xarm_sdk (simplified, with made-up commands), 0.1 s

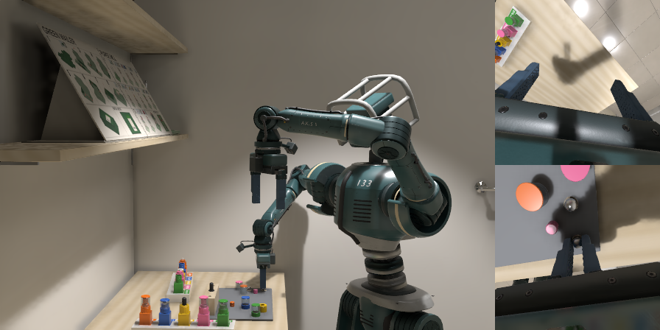R 174 -437 894, -1 -1 -100, -46 -89 2, 15. L 488 129 1289, 0 0 -100, 0 100 0, 110. Base. Camera 1217 1366 1485, -48 -88 -7, -88 48 0
right.set_servo_cartesian([174.2, -437.1, 894.3, 179.0, 0.2, -27.2])
right.set_gripper_position(113)
left.set_servo_cartesian([488.4, 129.5, 1288.6, -180.0, 0.0, 180.0])
left.set_gripper_position(850)
base.move(0.0, 0.0, 0.0)

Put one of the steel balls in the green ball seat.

right.set_servo_cartesian([200.7, -443.3, 919.0, 179.0, 0.2, -27.2])
right.set_gripper_position(90)
left.set_servo_cartesian([488.3, 129.6, 1288.7, -180.0, 0.0, 180.0])
base.move(-0.1, 0.1, 0.0)
